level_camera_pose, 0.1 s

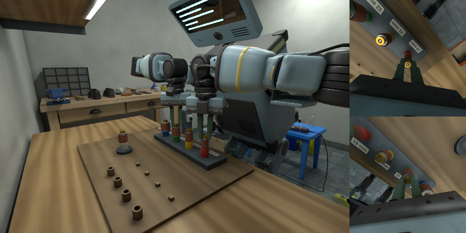R 0 202 666, -1 100 -1, -100 -1 -1, 16. L 92 202 535, 0 100 0, 92 0 -40, 16. Base. Camera 308, -1 25 97, 100 3 0
R500550417499600499400499499016 L523550384500600500592500460016 B500500500

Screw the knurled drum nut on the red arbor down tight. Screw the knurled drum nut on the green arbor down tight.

R500551417499600500412499547010 L523551384500600500562500421010
